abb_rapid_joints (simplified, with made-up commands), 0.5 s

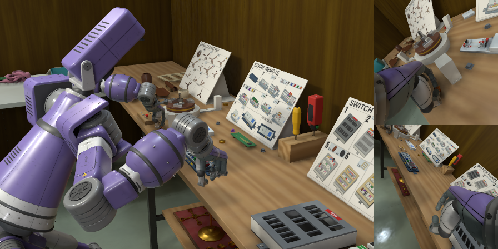R joints 148 127 -87 128 103 -81 -15, 290 -437 128, 0 0 -100, 95 31 0, 7, tips 18 31 106, 18 63 108, 6 43 74, -10 40 66. L joints 123 59 -99 101 49 -79 92, 591 333 2, 1 0 -100, -74 -67 0, 0, tips 18 -35 106, 21 -54 108, 7 -44 67, -10 -41 59. Torso joints 293. Base. Camera -377 -1320 696, 53 78 -34, 82 -57 -3
T_ROB_R: MoveAbsJ [148.4,127.0,-86.9,127.8,102.7,-80.6,-15.2], v10, fine, tool0;
T_ROB_R: g_MoveTo 7.1;
T_ROB_R: Set_thumb [17.8,30.9,106.0];
T_ROB_R: Set_index [18.0,62.6,107.8];
T_ROB_R: Set_middle [6.5,43.4,73.9];
T_ROB_R: Set_ring [-9.9,40.1,65.9];
T_ROB_L: MoveAbsJ [122.8,58.8,-98.7,101.2,48.9,-78.9,92.5], v10, fine, tool0;
T_ROB_L: g_MoveTo 0.0;
T_ROB_L: Set_thumb [18.2,-35.0,106.3];
T_ROB_L: Set_index [21.3,-53.9,108.4];
T_ROB_L: Set_middle [6.8,-43.9,67.0];
T_ROB_L: Set_ring [-10.3,-40.7,59.2];
Set_torso [293.3];
Set_base [0.0,0.0,0.0];

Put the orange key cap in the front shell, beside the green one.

T_ROB_R: MoveAbsJ [148.5,126.9,-86.5,127.7,102.9,-80.9,-15.1], v10, fine, tool0;
T_ROB_R: g_MoveTo 7.4;
T_ROB_R: Set_thumb [17.7,31.0,106.0];
T_ROB_R: Set_index [18.0,62.6,107.9];
T_ROB_R: Set_middle [6.5,43.5,74.1];
T_ROB_R: Set_ring [-9.9,40.1,66.0];
T_ROB_L: MoveAbsJ [128.3,59.8,-98.9,103.2,52.8,-80.4,88.1], v80, fine, tool0;
T_ROB_L: g_MoveTo 0.3;
T_ROB_L: Set_thumb [19.0,-42.5,102.8];
T_ROB_L: Set_index [20.9,-46.4,104.0];
T_ROB_L: Set_middle [6.8,-45.0,62.5];
T_ROB_L: Set_ring [-10.4,-42.7,55.7];
Set_torso [291.2];
Set_base [0.0,0.2,0.0];
